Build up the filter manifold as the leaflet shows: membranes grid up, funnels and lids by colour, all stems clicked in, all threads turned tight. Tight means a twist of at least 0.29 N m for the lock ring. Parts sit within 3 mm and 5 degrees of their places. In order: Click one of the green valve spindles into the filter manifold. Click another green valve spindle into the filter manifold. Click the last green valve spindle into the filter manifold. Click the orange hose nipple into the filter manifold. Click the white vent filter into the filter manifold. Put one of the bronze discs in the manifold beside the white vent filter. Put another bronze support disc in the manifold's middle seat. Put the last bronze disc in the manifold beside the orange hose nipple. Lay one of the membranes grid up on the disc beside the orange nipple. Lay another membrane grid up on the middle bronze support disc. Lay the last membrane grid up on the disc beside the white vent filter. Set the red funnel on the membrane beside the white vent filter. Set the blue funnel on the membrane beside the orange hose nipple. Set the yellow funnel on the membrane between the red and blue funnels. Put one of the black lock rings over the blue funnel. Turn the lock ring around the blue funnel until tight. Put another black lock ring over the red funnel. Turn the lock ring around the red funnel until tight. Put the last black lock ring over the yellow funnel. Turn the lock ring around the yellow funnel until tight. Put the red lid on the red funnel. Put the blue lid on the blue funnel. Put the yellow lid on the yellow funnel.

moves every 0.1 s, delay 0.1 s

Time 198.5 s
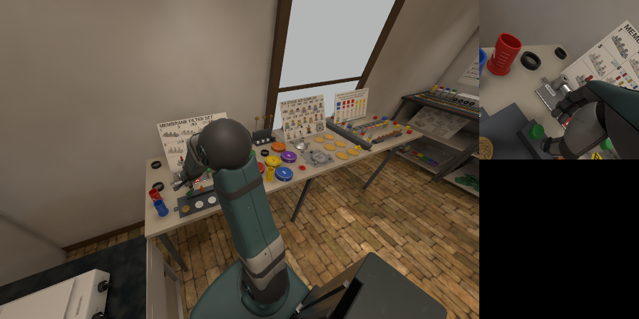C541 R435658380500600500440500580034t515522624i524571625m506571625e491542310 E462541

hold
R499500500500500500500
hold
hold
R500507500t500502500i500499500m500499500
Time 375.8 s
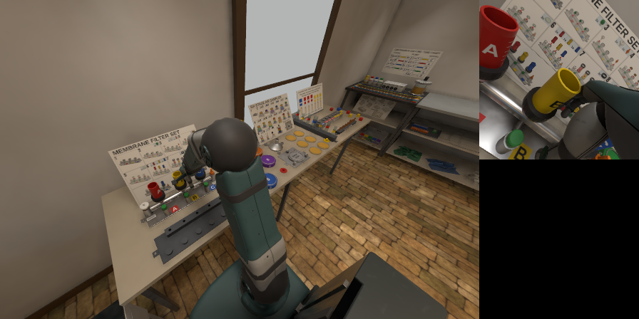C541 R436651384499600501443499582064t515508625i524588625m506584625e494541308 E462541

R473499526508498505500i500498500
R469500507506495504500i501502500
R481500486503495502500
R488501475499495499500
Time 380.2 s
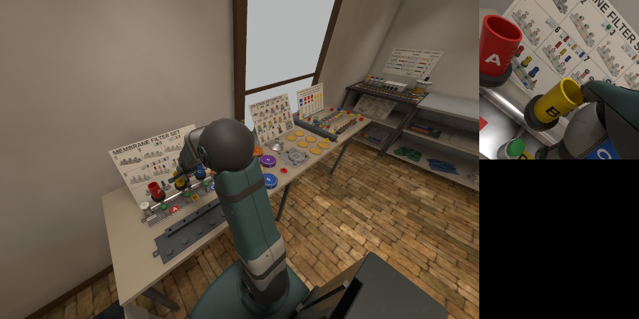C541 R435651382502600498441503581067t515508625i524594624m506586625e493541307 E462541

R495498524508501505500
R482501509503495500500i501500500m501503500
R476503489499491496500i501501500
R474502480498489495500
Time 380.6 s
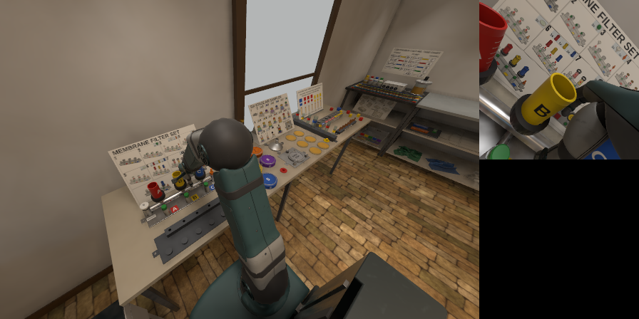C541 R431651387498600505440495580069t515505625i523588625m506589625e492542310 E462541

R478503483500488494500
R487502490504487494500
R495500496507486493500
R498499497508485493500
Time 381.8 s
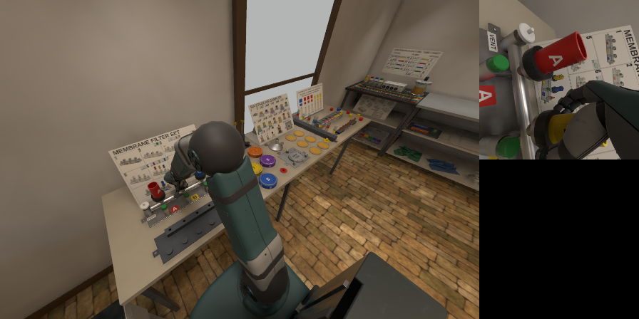C541 R424652382514592536407500536058t516509625i524582625m506583625e488542308 E462541

Rt500504500i500499500m500501500
Rt500502500i500499500m500499500
Rt501511499i499494500m500494499
Rt501520497i499489499m500488498
R501500500499501500500t502523496i499488498m500487497
R501500501495506502500t502524496i499486498m500486497
R501499502491511504500t502524496
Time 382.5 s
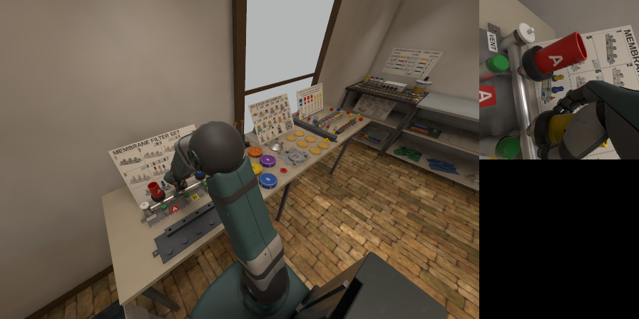C541 R424652382514592535407500536052t515513624i524579625m507581625e488542308 E462541

R501499502489514505500m499486497
R502499503489515506500t504524496
R502499503490516507500
R503499503491516507500t508524496
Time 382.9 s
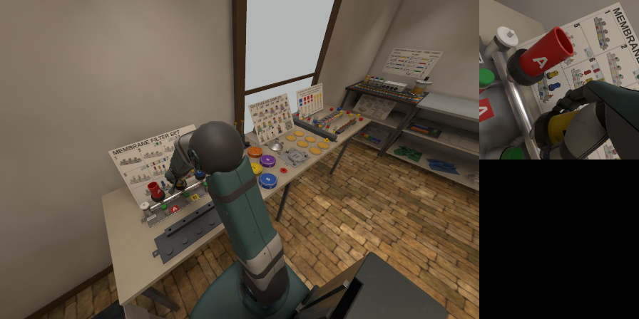C541 R424652382512597519415500553051t511513624i525578625m506581625e488543309 E462541

R503499503491516507500
R504499503491516507500t511525496
R504499503492516508500
R504499503493516508500
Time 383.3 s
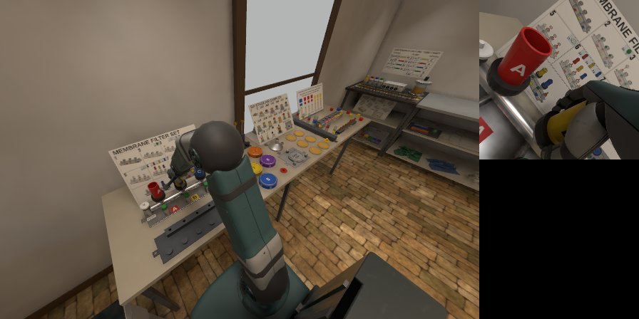C541 R424652382504600505429500571051t510513624i525578625m506581625e488543310 E462541

R505499503493516509500t513525496i497488498
R506500503494517509500
R507500503494517510500t506523496m499485497
R508500503494517510500
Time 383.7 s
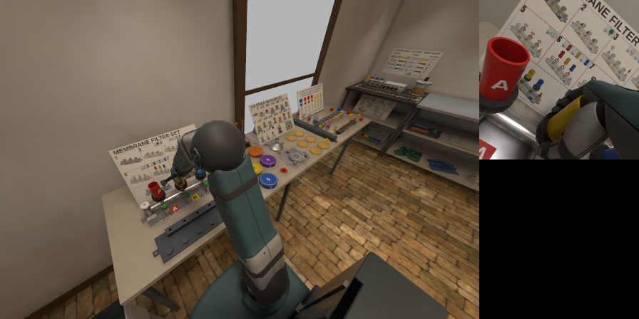C541 R424652382491600495447499585049t516515625i525577625m507581625e489543310 E462541

R508500503495516510500
R509501503496516511500t500520496i497488498m499484497
R510501502496516512500
R511501502496515512500
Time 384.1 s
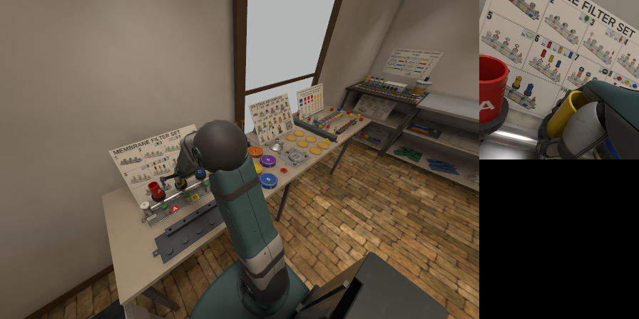C541 R423652382474596492467499594047t519517625i525576625m507582625e490543310 E462541

R510501502497511508500
R510501502
Rt505520496m497482496
hold
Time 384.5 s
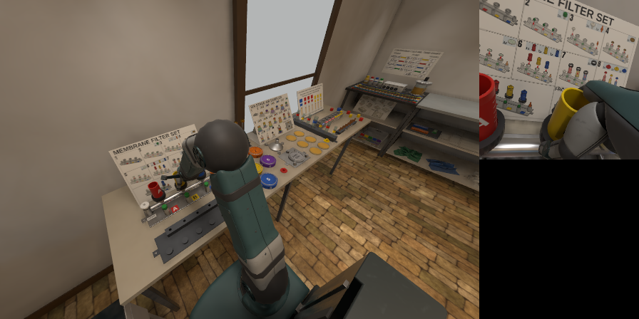C541 R423652382462592493480499598048t515517624i525576626m508582626e491542309 E462541

R510501503499501499500t504516497i498491498m498485496
R508500502500497495500t502506499i499497499m499494499
R507500502502491490500t500499500i500501500m500501500
R507499503503488488500t499497500i500503500m500503500
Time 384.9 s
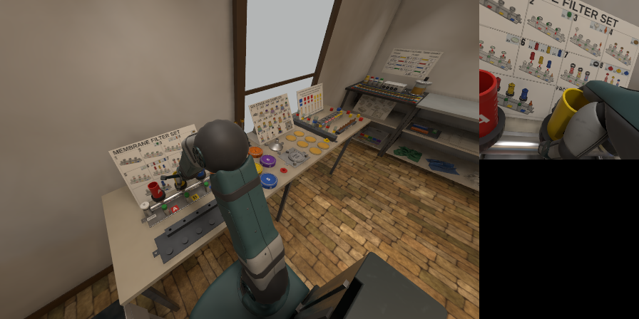C541 R423652382467594492475499597049t517516624i525578625m509583626e491542309 E462541

R505499503503487488500t498495500i499504500m500504500
R502499502504486489500t498488500i499511500m499511500
R500499501505485490500t498488499i498511499m498508499
R499500500506485490500t499493500i499508500m498502500
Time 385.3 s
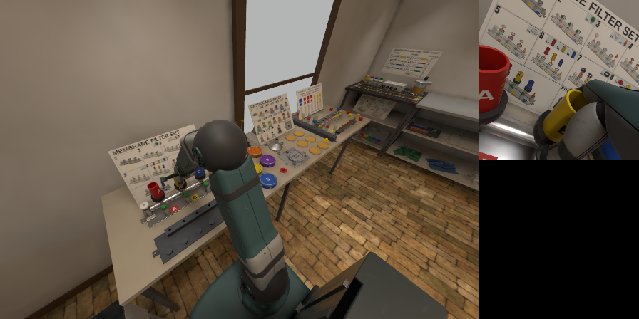C541 R424652382485599493456500590066t515507625i525587626m508591626e490543310 E462541

R498500499506485491500t500499500i499501500m499497500
R498500499506485491500i500498500
R498499499507485491500
R498499498507485492500
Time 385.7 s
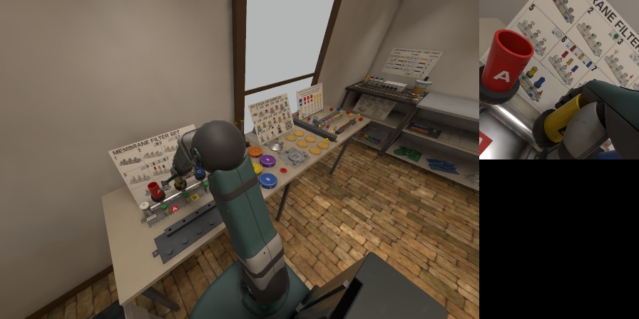C541 R424652382500600500437500577071t515504624i524590625m507590626e489543310 E462541

R499500498508485493500t500504500i500495500m500496499
R499501498508485493500i500494500m500495499
R499501498508485493500t500504500i500494500m500495500
R499501499506490496500t500504500i500495500m500495500
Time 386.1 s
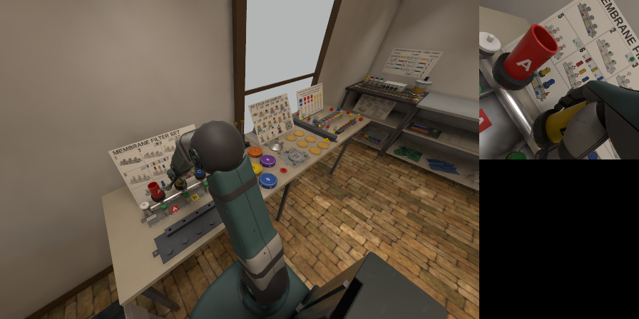C541 R424652382510599513421500561064t515507625i524585625m507586625e488543309 E462541

Rt500504500i500495500m500495500
Rt500504500i500495500m500495500
Rt500504500i500500501m500495500
Rt500504500i500501500m500501500
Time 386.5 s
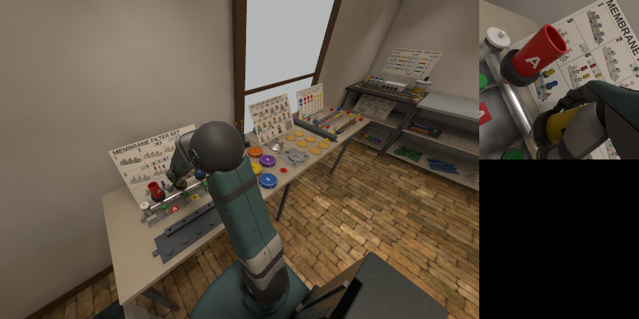C541 R424652382511598517417499556055t515511625i524581626m507581626e488543309 E462541

Rt500503500i500498500m500498500
Rt501512499i499492499m499493499
Rt501520497i499488498m499488497
R501500500498503501500t502523496i499488498m499487497
R501499501494509504500t502524496i499487498m500486497
R501499501492513506500
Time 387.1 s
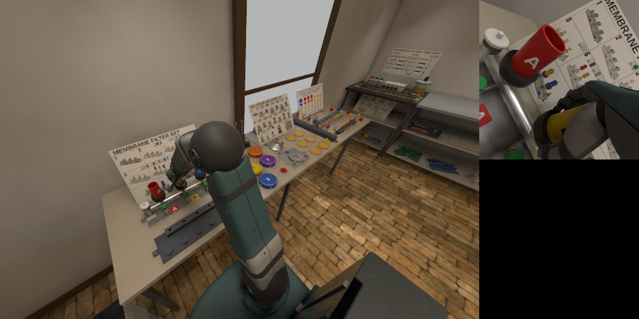C541 R424652382510598515419500559051t514514624i524579625m506581625e488543309 E462541

R502499502492515507500
R503499502492516508500t506524496
R504499503492516508500
R505500503493516508500t509524496
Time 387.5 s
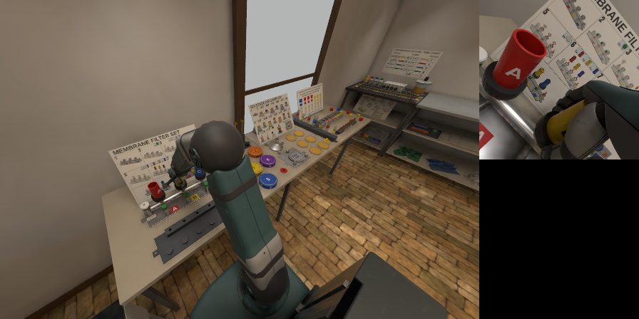C541 R424652382501600502434500575050t509514624i525578625m508581625e488543310 E462541

R506500503493517509500t511524496m498484497
R506500504494517510500t513524496
R507500504494517510500
R508500503494517510500
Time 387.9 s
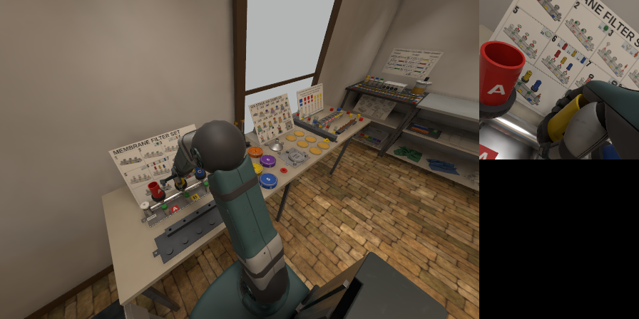C541 R423652382488599494452499588049t515515624i525576625m507582625e489543310 E462541

R509500504495517511500
R510501503496516511500t502520496m499482496
R511501503496516512500
R512501503496514510500t498519496m498485497
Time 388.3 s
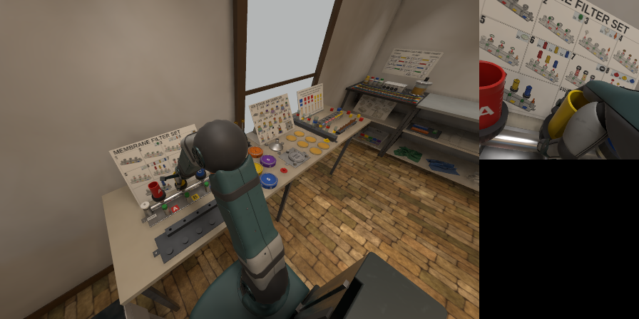C541 R423652382470595492472499596046t518518624i525576625m508582625e490543310 E462541

hold
R510501503499504502500
R510501503
hold
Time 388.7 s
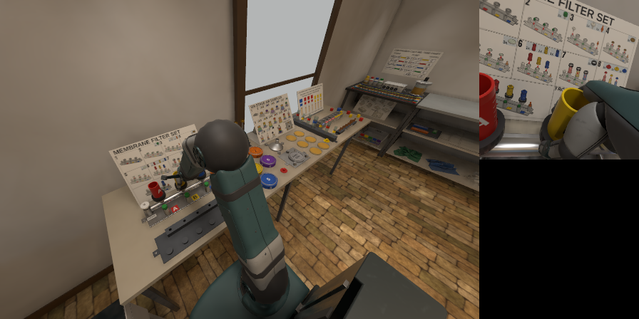C541 R423652382462592493480499598047t516517624i525576625m509583626e491542309 E462541

R509500503500499497500t500511498i498494499m498491498
R508500503501494492500t500501500i500499500m500499500
R507498502502489489500t500498500i500502500m500502500
R505496502503487488500t498496500i500503500m500504500
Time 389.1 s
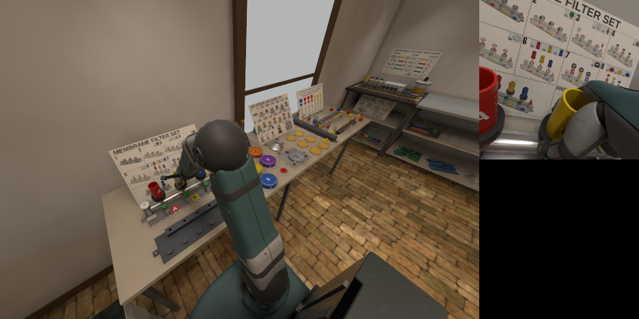C541 R424652382470595492473500596050t518516624i526578625m509584626e491542309 E462541

R502493502504486489500t498491500i499509500m500508500
R500488501505486490500t497486500i498512500m499511500
R499483500505485490500t499489500i498511500m498505500
R498479499506485490500t499495500i498504500m498500499
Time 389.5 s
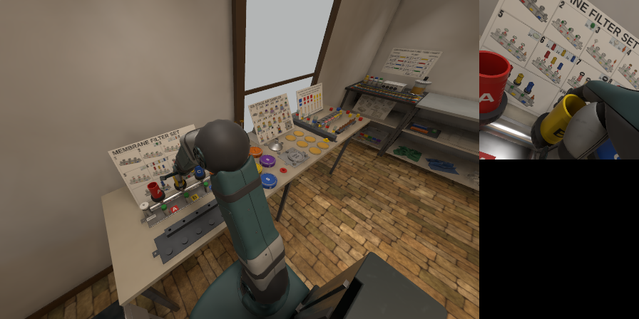C541 R424649382487599494453500588072t515504625i525590626m508593626e491542308 E462541

R498476499505486492500m499497499
R499474499504489494500t500501500i500498500
R500473499503493496500i500499500
R499470500
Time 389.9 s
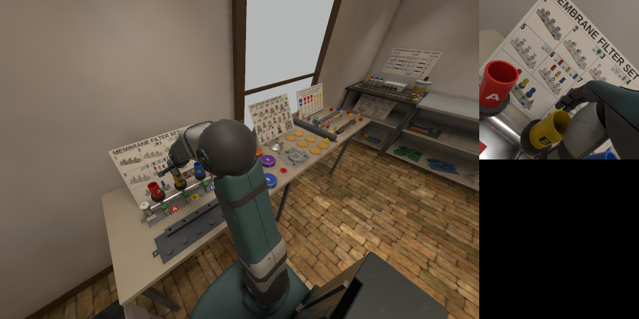C541 R425638382499600499438500578074t515502624i524591626m507591625e493540305 E462541

R503467501t500510500i500490500m500489500
R511460504500502500500t500511500i500489500m500488500
R524462508500505500500t500511500i500489500m500488500
R538474512499508500500t500510500i500488500m500488500
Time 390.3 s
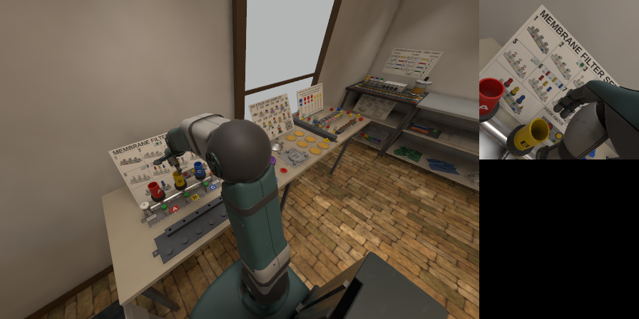C541 R428623383500600501438499579056t515511625i524582626m507581625e498537299 E462541

R547487515499510500500t500510500i500489500m500489500
R551494517500511500500t500509500i500494500m500495500
R553497518500512500500t500500499
R554498519500512500500t501507499i499494499m499495499
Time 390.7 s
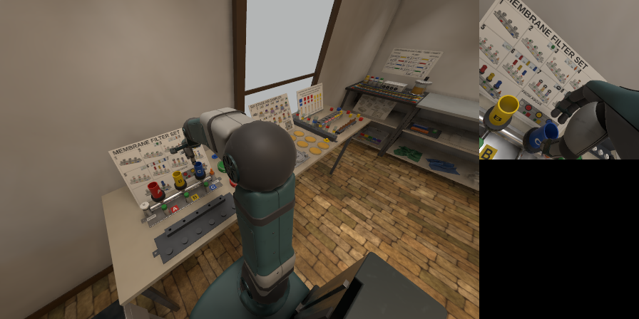C541 R447617389499600500451499587034t515522625i524571626m507571625e505535294 E462541

R554500519500512499500t500501500i500498500m500499500
R554501518500512499500t501511499i500494499m500495499
R555501518500512499500t500501500i501500500m500499500
R555501518500513499500t500499500i500502500m500501500
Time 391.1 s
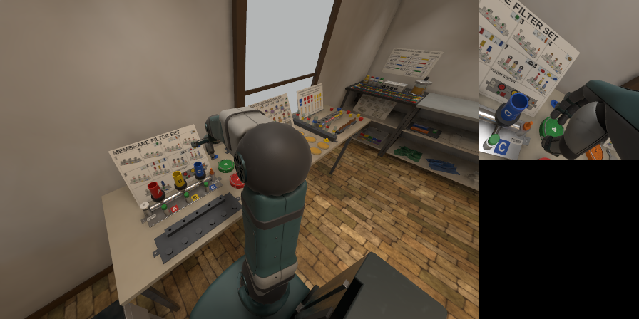C541 R469617396499600500468500595025t516527624i524567625m507568625e509534292 E462541

R555501518500513500500m500502501
R555501518500512499500
R556501518500512499500
R556501518500512499500
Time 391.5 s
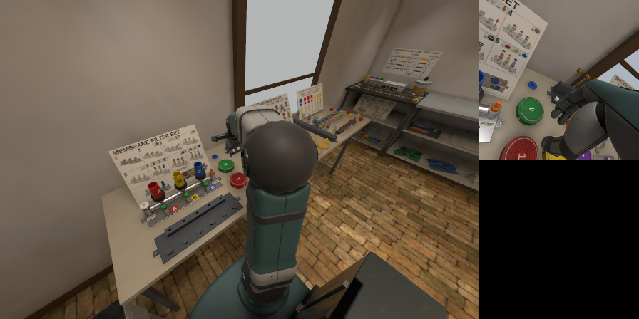C541 R491617403499600500485500599030t515524624i524569625m506569625e511534293 E462541

R556500518500512499500
R556501518500512499500
R556501518501511500500
R555501517501511499500
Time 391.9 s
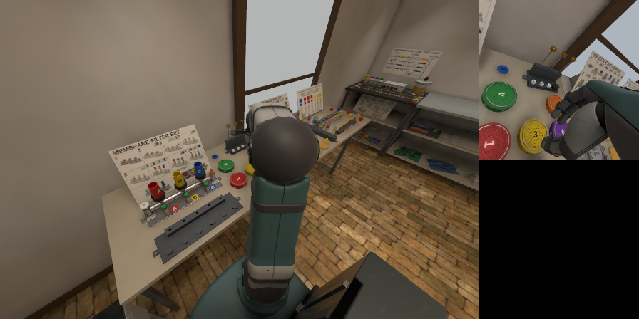C541 R513617411499600500503500600030t515524624i524569625m506569626e514535297 E462541

R555501517500511499500
R556501517500510500500
R556501517500510499500
R555501516501510499500
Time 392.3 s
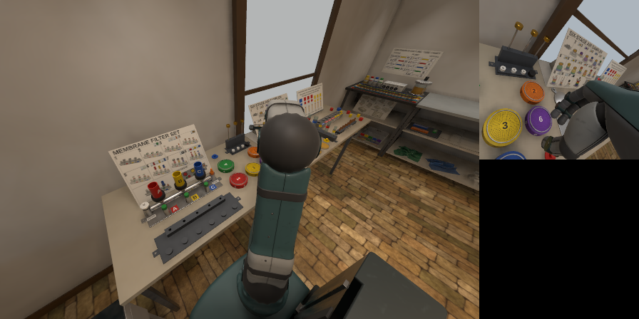C541 R535617418499600500519501598030t515524624i524569625m506569626e518537305 E462541

R552507516501509500500
R548519515500508500500
R540532512500506499500
R529543508501504499500
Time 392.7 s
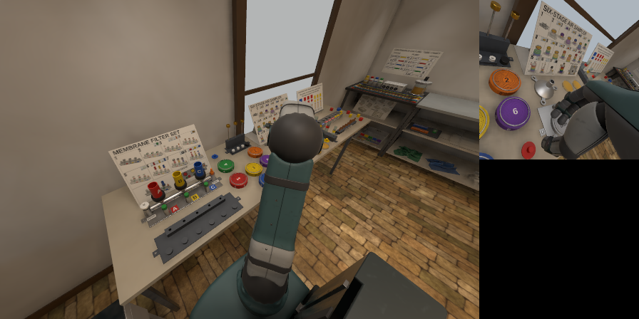C541 R555622424499600499531501595030t515524624i524569625m506569626e524542314 E462541

R520550505501503499500
R516553504
R515553504500502500500
R513552504500502500500
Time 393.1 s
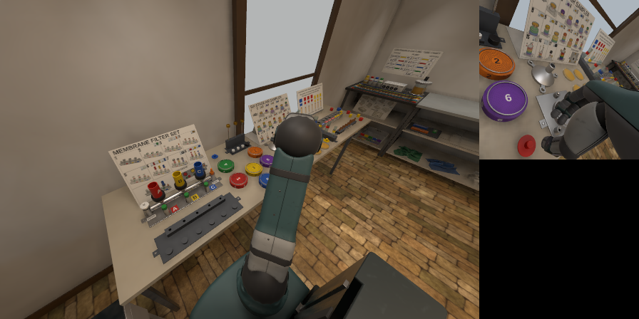C541 R564643427500600500534500594030t515524624i524569625m506569626e530548324 E462541

R509547503
R506538501501501500500
R503525500
R501511500
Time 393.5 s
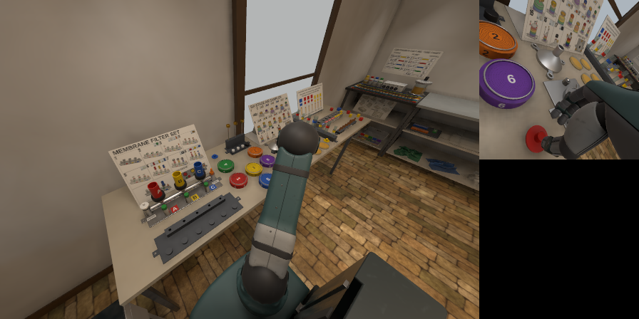C541 R567661428500600500537500593030t515524624i524569625m506569626e534556333 E462541

hold
hold
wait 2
R500508499t500501500m500499500
R501515497t500505500i500498500m500497499
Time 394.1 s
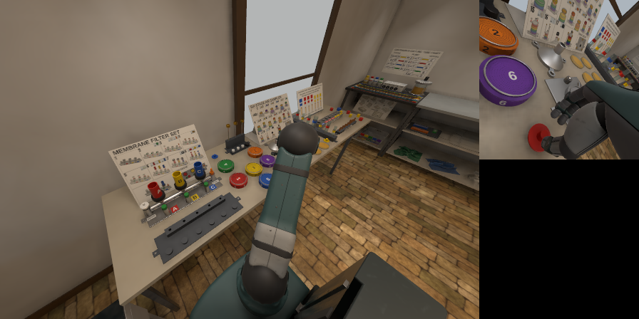C541 R567663428500600500537500593030t515524624i524569625m506569626e535557334 E462541

R501517498t500501500i500499500m500499500
R500515499t500504499i500498499m500497499
R499509500t500501500i500499500m500499500
Rt500505499i500498500m500498499
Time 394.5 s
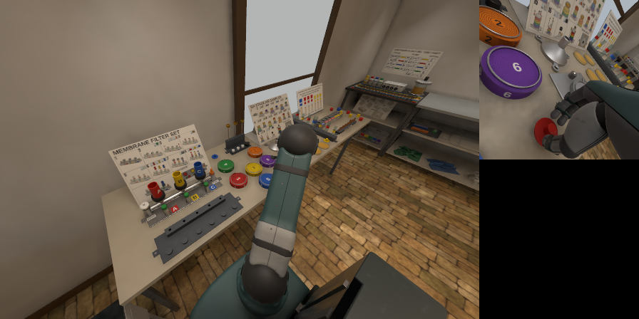C541 R568669427500600500537500593026t515527624i524568625m506567625e536559337 E462541

R500500500t500507499i500497500m500497499
Rt500502501m500496501
Rt500501501i500496500m500497501
Rt500500501m500497501
